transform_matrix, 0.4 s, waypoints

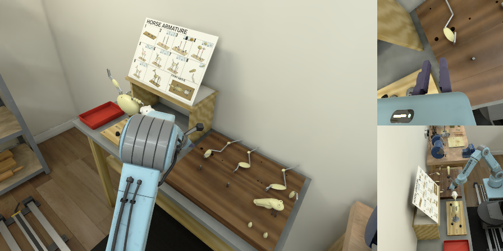R 612 218 97, 72 -8 -69, -26 -95 -16, 19. Base. Camera 65 -161 714, 64 47 -61, 62 -78 6
matrix: 0.648 -0.259 0.716 0.612 -0.291 -0.953 -0.081 0.218 0.704 -0.156 -0.693 0.097; gripper: 0.019
base: 0.000 0.000 0.000

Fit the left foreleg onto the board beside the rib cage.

matrix: 0.642 -0.281 0.714 0.630 -0.304 -0.948 -0.100 0.182 0.704 -0.153 -0.693 0.040
